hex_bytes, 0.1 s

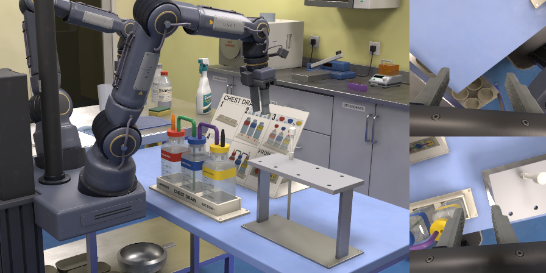R 161 354 1617, 13 99 7, 49 -1 -87, 36. L -266 392 2038, 0 100 -1, -12 -1 -99, 74. Base. Camera 1534, 0 26 97, 100 -1 0

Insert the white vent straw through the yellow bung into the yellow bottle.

8A892E8137CA82B922AC3800800800800800800532800800800
